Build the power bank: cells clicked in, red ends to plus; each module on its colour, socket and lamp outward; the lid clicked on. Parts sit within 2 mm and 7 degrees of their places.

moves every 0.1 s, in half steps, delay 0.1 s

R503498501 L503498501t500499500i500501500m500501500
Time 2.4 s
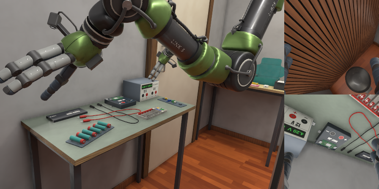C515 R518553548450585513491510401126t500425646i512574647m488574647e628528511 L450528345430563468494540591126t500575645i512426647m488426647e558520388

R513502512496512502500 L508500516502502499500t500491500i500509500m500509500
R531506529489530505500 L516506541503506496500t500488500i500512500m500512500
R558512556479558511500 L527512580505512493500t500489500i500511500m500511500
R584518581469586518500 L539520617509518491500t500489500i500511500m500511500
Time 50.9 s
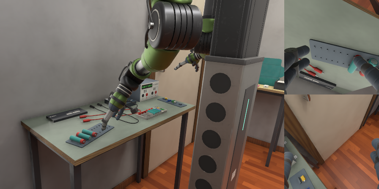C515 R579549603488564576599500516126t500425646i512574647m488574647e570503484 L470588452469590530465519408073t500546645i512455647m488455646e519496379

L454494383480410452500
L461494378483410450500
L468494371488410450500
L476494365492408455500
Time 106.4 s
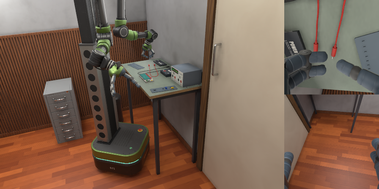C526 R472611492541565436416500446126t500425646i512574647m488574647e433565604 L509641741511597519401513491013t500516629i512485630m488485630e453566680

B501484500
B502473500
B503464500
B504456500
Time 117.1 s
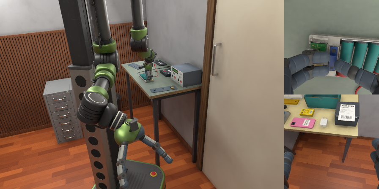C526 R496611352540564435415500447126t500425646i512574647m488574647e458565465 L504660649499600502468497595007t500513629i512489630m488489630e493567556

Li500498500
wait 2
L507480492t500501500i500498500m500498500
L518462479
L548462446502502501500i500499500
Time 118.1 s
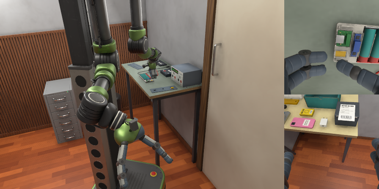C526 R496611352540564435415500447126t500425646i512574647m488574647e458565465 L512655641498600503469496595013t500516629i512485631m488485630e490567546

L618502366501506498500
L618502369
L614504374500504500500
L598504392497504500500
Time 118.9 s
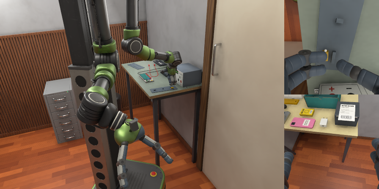C526 R497611352540565435415500447126t500425646i512574647m488574647e458565465 L545656604498600506474494596013t500516629i512485631m488485630e482566546

hold
hold
hold
L500516500
L500532500
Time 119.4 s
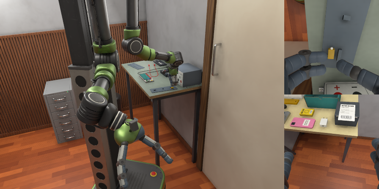C526 R496611352540565435415500447126t500425646i512574647m488574647e458565465 L547656602498600505474495596013t500516629i512485631m488485630e482566546

L500540500
L500536500
L500524500
hold
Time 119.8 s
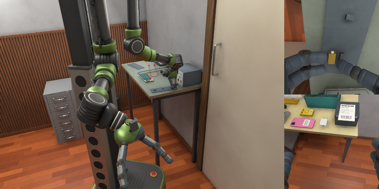C526 R497611352540565435415500447126t500425646i512574647m488574647e458565465 L547661602498600505474495596013t500516629i512485631m488485630e484567548

hold
hold
Lt500501501
hold
Lt500497501i500504500m500504500
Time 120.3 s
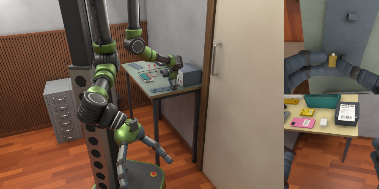C526 R496611352540565435415500447126t500425646i512574647m488574647e458565465 L547663602498600505474495596013t500515629i512485631m488485630e485567548

Lt500496500i500505500m500505500
Lt500495500i500505500
Lt500495500i500505500m500505500
Lt500495500i500505500m500505500
Lt500501500i500500499m500505500
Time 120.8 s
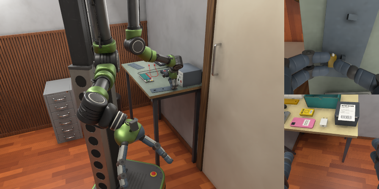C526 R497611352540565435415500447126t500425646i512574647m488574647e458565465 L547663602498600505474495596004t500511629i512490631m488489631e485567548

Lt500499499i500501499m500501499
Lt500497498i500503498m500502498
Lt500495497m500502497
hold
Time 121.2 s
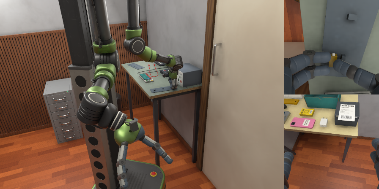C526 R496611352540565435415500447126t500425646i512574647m488574647e458565465 L547662602498600505474495596003t500510629i512490631m488491631e485567548

Li500504498
Lt500496498
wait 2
L496480505498496499500
L488462514498486499500
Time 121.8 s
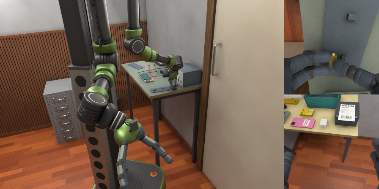C526 R497611352540565435415500447126t500425646i512574647m488574647e458565465 L547663602498600505474495596003t500510629i512490631m488490631e485567548

L468460536498462499500
L446470564498434499500
L422484594498402499500
L404492615498380499500
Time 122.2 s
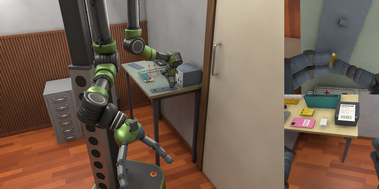C526 R496611352540565435415500447126t500425646i512574647m488574647e458565465 L544658606498600504459496591003t500510629i512490631m488490630e485567547

L392494629497366500500
L387494635499360502500
L387494635499360504500
L389494629499366504500
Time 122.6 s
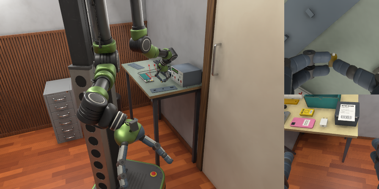C526 R497611352540565435415500447126t500425646i512574647m488574647e458565465 L529657624498600501411498546003t500510629i512490631m488490630e495567555

L405492608499386504500
L425492583499412504500
L454494550499446504500
L476496524
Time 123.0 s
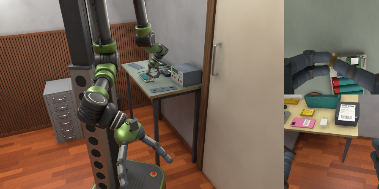C526 R497611353540564435415500447126t500425646i512574647m488574647e458565465 L513656643497600498402497482003t500510629i512491631m488490630e502564575

hold
hold
hold
Lm500502500
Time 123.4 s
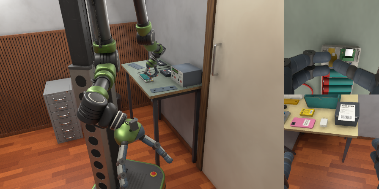C526 R496611352540564435415500447126t500425646i512574647m488574647e458565465 L510656646496600497404496471003t500510629i512491631m488490630e503562580

L500500500
L500510500
L501520498503498500500
L501526498
